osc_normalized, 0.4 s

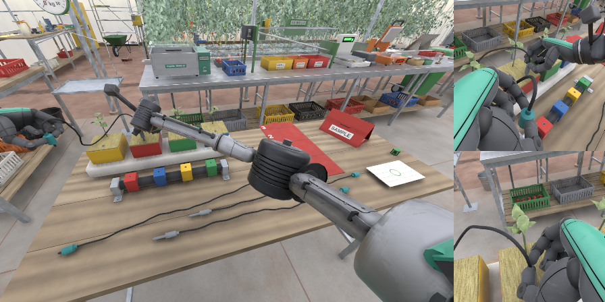R 698 123 1013, 34 57 -75, 86 -50 1, 0, tips 18 37 106, 19 57 107, 6 44 75, -10 40 66, -21 39 59. L 563 284 1092, -36 -66 -66, -86 50 -3, 5, tips 17 -33 106, 18 -60 107, 6 -45 62, -11 -43 55, -22 -42 51. Base. Head -16 35. Camera 120 -25 1352, 74 -23 -64, -28 -96 2

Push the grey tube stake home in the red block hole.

[0.003, 0.014, -0.107, 0.000, 0.000, 0.000, 1.00, -0.006, 0.002, 0.005, -0.005, -0.007, 0.004, 0.000, 0.000, 0.000, 0.000, 0.000, 0.000, 0.000, 0.000, 0.000, 0.000, 0.000, 0.000, 0.000, 0.000, 0.000, 1.00, 0.000, 0.000, 0.000, 0.000, 0.000, 0.000, 0.000, 0.000, 0.000, 0.000, 0.000, 0.000, 0.000, 0.000, 0.000, 0.000, 0.000, 0.000, 0.000, 0.000]
